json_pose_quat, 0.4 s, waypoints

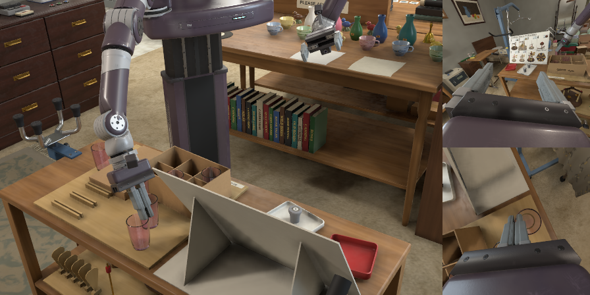R 636 -390 95, 48 15 -86, 27 -96 -1, 5. L 349 251 303, 83 -56 -7, -54 -76 -37, 94. Base. Camera 1592 -537 796, -82 30 -49, 37 93 -5
{"right": {"position": [0.636, -0.390, 0.095], "rotation": [0.041, -0.956, -0.131, -0.258], "gripper": 0.005}, "left": {"position": [0.349, 0.251, 0.303], "rotation": [0.072, 0.647, -0.342, 0.678], "gripper": 0.094}, "base": [0.000, 0.000, 0.000]}

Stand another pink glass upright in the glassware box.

{"right": {"position": [0.637, -0.390, 0.113], "gripper": 0.002}}
